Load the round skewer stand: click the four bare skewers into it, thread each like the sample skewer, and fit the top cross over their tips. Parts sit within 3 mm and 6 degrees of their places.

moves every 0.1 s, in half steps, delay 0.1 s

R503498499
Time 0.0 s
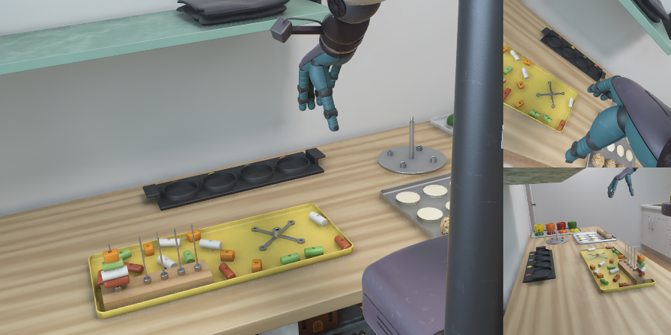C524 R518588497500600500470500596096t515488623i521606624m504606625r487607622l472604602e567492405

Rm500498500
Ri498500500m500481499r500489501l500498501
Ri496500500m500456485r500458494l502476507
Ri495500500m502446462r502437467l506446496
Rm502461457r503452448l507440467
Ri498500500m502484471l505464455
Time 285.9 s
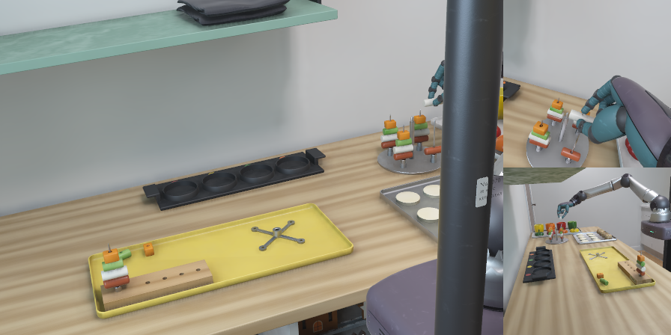C524 R597623603454586523483466592002t516534624i516559626m506544568r490541560l478540555e634567481

hold
hold
hold
hold
hold
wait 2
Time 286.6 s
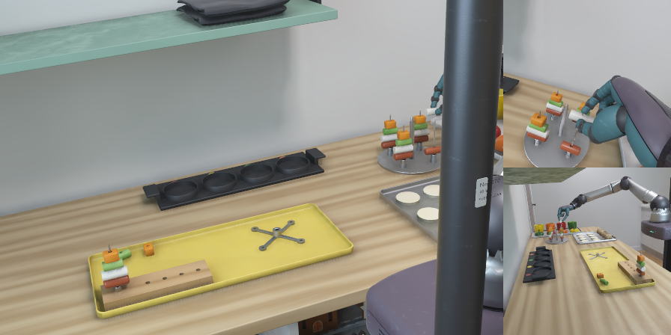C524 R598629603453585523483466592002t516534624i516559626m506544568r490541560l478540555e636572482

R497496497
hold
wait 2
R498504495508500503500t499503500i500496499
R498508493512500502500
R499518491514500503500
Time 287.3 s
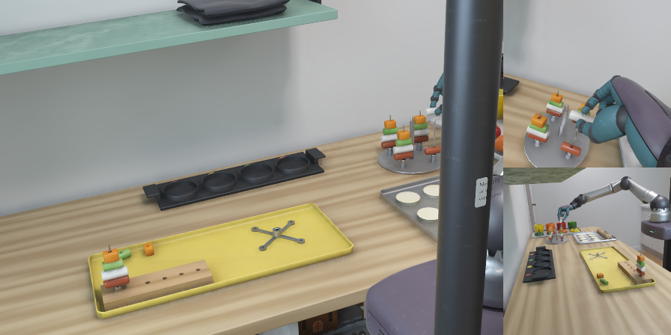C524 R598629603453585524483464592003t516533624i516559625m506544568r490541560l478540555e637572482

R498524493t500505499i500496499
R499538496t500503499i500497499
R497552497m500500501r500500501l501500501
R499574497t500502499i500498499m500500502r500499502
R499588497i500498500l500500502
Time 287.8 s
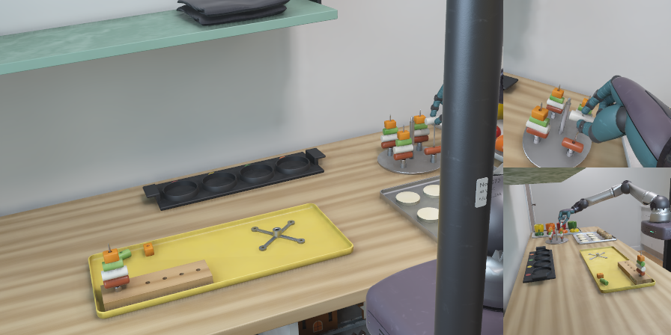C524 R598636603452583528483460590002t515534624i516559625m506544569r490541561l479540555e641579480

R499584497t501503499i501496499
R499566497i501496499
R499540497t500501500i500499500l500500499
Rt500499500i500502500
Rt500496500i499504500
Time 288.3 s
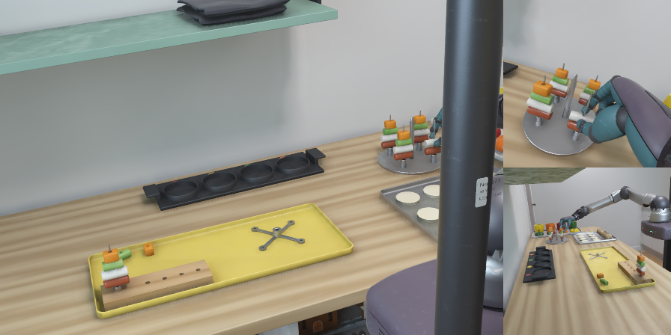C524 R598649603452583528483460590003t515534624i516560626m506544570r491540562l478540556e644589482

Rt500495500i499505499
Rt500495500i499505500m500500502r500500501l500500501
Rr500500502l501499502
Ri500502500m500500502l501499503
Rm500500502r500500502
Rm500500502r500500502l500500502
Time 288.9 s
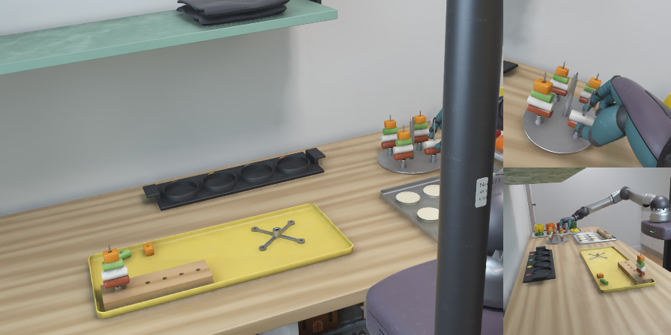C524 R598650603452583528483460590012t515528624i515566625m506544572r491540564l479539558e644590482

hold
hold
R499470497
R499440497
R499400497t500504499i500496499m500500499r499500499l500500499
R492374497500498500500t500499500i499500500m500500501r499500500l501500500
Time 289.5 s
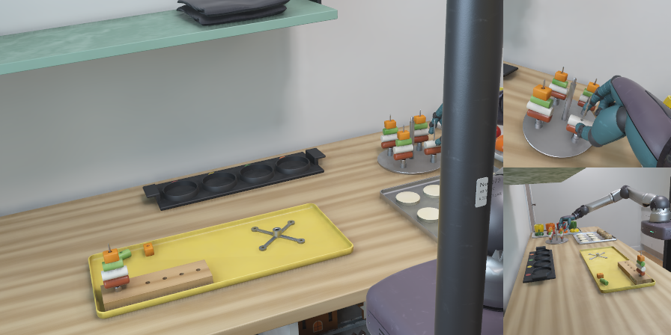C524 R598645603452583528483460590012t515528624i515566625m506544574r490540566l479539560e643588482

R470364494496492499500t500503500i500497500m500500499r500500499l500500499
R441368488494486498500m500500497r500500498l500500498
R407390481491478495500i500497499r500500497
R382410474492474493500t500498500i500502500m500500502r500500501l500500501
R366432467490472492500m500500502
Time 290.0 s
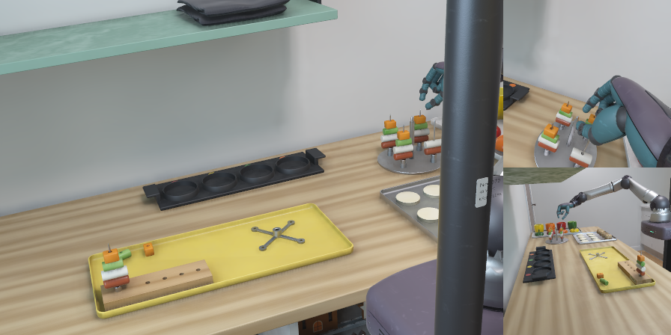C524 R589622601452585522476463590007t515531624i515562625m507544571r490540563l479539557e636570481

R357448460491474490500m500500502
R352462456492478491500r500500501
R351472453492480491500
R351480449494482492500
R349486446495484490500
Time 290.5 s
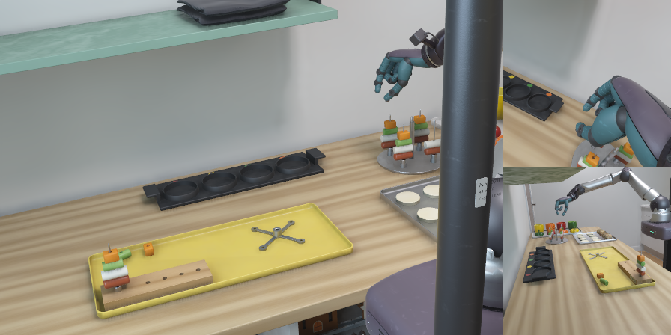C524 R562613594454588510460470587011t515528624i515565625m507544574r490540566l478539559e624558483

R351490443495486490500
R351494443495488490500
R353498441495490490500
R354502439497492490500
R354506438497492490500
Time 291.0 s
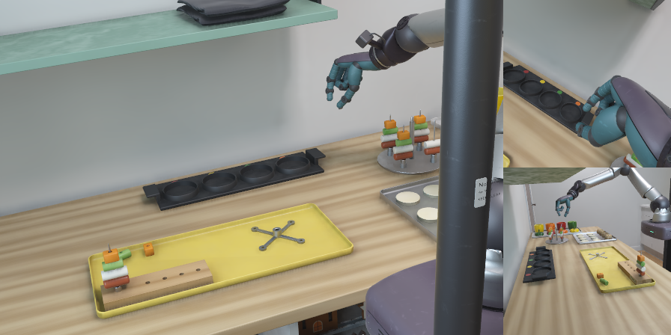C524 R533612583460591502451476584011t515528624i515565625m507544574r490540566l478539559e610548485

R355508436497492490500
R357510436497492490500
R358514434497494490500
R358518432497494490500
R359520431497496490500
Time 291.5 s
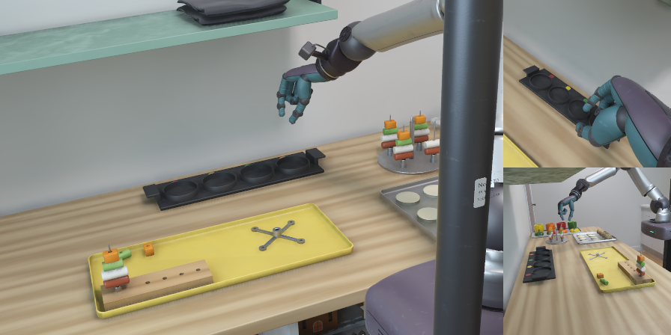C524 R505615571465594498445481582011t515528624i515565625m507544574r490540566l478539559e592540486

R361524429499496491500
R364526428498496493500
R365530426498496493500
R366534427496496492500
R367538425497498490500
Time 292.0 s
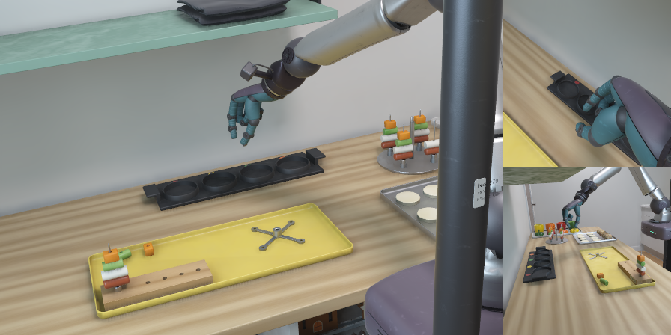C524 R478620558471596495442486580011t515528624i515565625m507544574r490540566l478539559e570537484

R370540424497498490500
R370542422496498492500
R373546421496498492500
R375550421496498492500
R377554420496498492500
